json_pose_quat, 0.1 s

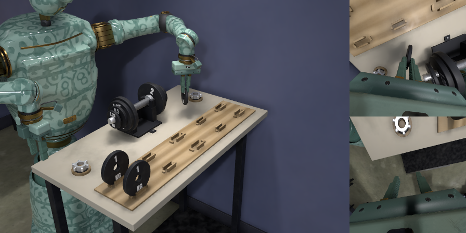R 449 -266 135, -1 0 -100, 99 15 -1, 44. L 423 406 122, 0 -8 -100, -46 -89 7, 9. Base. Camera 1492 -661 809, -64 60 -48, 69 72 -2
{"right": {"position": [0.449, -0.266, 0.135], "rotation": [0.003, -0.651, -0.759, 0.004], "gripper": 0.044}, "left": {"position": [0.423, 0.406, 0.122], "rotation": [0.037, 0.971, -0.236, 0.009], "gripper": 0.009}, "base": [0.000, 0.000, 0.000]}

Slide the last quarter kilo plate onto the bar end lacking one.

{"right": {"rotation": [0.002, -0.651, -0.759, 0.004]}, "left": {"position": [0.370, 0.402, 0.122], "rotation": [0.048, 0.994, -0.100, 0.004], "gripper": 0.000}}
